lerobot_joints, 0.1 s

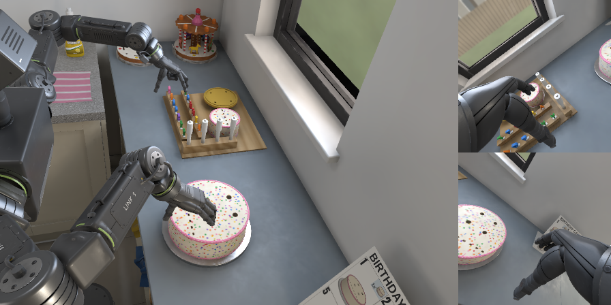R joints 133 56 -114 128 80 -73 73, 462 -180 1182, 0 0 -100, 100 0 0, 81, tips 13 -10 103, 18 89 104, 3 90 105, -11 90 102, -24 88 86. L joints 42 98 -34 115 90 -56 30, 455 406 1132, 2 -18 -98, -100 -7 -1, 81, tips 13 11 103, 20 -89 104, 5 -90 105, -8 -33 56, -18 -33 51. Torso joints 782. Base. Camera 371 -753 1909, 20 72 -67, 98 -16 12
{"right_j1.pos": 132.8, "right_j2.pos": 55.9, "right_j3.pos": -114.1, "right_j4.pos": 127.9, "right_j5.pos": 80.3, "right_j6.pos": -72.7, "right_j7.pos": 72.9, "right_grip.pos": 100, "right_thumb_x.pos": 12.5, "right_thumb_y.pos": -10.4, "right_thumb_z.pos": 103.3, "right_index_x.pos": 17.7, "right_index_y.pos": 89.0, "right_index_z.pos": 104.3, "right_middle_x.pos": 3.3, "right_middle_y.pos": 89.6, "right_middle_z.pos": 105.3, "right_ring_x.pos": -10.5, "right_ring_y.pos": 89.9, "right_ring_z.pos": 102.2, "right_little_x.pos": -23.7, "right_little_y.pos": 87.8, "right_little_z.pos": 85.8, "left_j1.pos": 41.8, "left_j2.pos": 98.0, "left_j3.pos": -34.4, "left_j4.pos": 115.2, "left_j5.pos": 89.8, "left_j6.pos": -56.4, "left_j7.pos": 30.4, "left_grip.pos": 100, "left_thumb_x.pos": 12.7, "left_thumb_y.pos": 10.6, "left_thumb_z.pos": 103.2, "left_index_x.pos": 19.7, "left_index_y.pos": -89.0, "left_index_z.pos": 104.3, "left_middle_x.pos": 5.3, "left_middle_y.pos": -89.5, "left_middle_z.pos": 105.2, "left_ring_x.pos": -8.4, "left_ring_y.pos": -33.4, "left_ring_z.pos": 55.6, "left_little_x.pos": -17.7, "left_little_y.pos": -32.6, "left_little_z.pos": 50.6, "t1.pos": 782.2, "forward.pos": 0.0, "left.pos": 0.0, "turn_left.pos": 0.0}

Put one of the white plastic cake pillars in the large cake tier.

{"right_j1.pos": 132.8, "right_j2.pos": 55.9, "right_j3.pos": -114.1, "right_j4.pos": 127.9, "right_j5.pos": 80.3, "right_j6.pos": -72.8, "right_j7.pos": 72.9, "right_grip.pos": 100, "right_thumb_x.pos": 12.5, "right_thumb_y.pos": -10.3, "right_thumb_z.pos": 103.3, "right_index_x.pos": 17.8, "right_index_y.pos": 89.0, "right_index_z.pos": 104.3, "right_middle_x.pos": 3.3, "right_middle_y.pos": 89.6, "right_middle_z.pos": 105.3, "right_ring_x.pos": -10.6, "right_ring_y.pos": 89.9, "right_ring_z.pos": 102.2, "right_little_x.pos": -23.7, "right_little_y.pos": 87.8, "right_little_z.pos": 85.8, "left_j1.pos": 52.4, "left_j2.pos": 92.4, "left_j3.pos": -45.2, "left_j4.pos": 111.8, "left_j5.pos": 91.4, "left_j6.pos": -56.7, "left_j7.pos": 23.4, "left_grip.pos": 100, "left_thumb_x.pos": 12.6, "left_thumb_y.pos": 10.3, "left_thumb_z.pos": 103.3, "left_index_x.pos": 19.2, "left_index_y.pos": -89.0, "left_index_z.pos": 104.2, "left_middle_x.pos": 4.8, "left_middle_y.pos": -89.5, "left_middle_z.pos": 105.3, "left_ring_x.pos": -8.5, "left_ring_y.pos": -33.4, "left_ring_z.pos": 55.5, "left_little_x.pos": -17.4, "left_little_y.pos": -32.4, "left_little_z.pos": 50.5, "t1.pos": 781.9, "forward.pos": 0.0, "left.pos": -0.1, "turn_left.pos": 0.0}
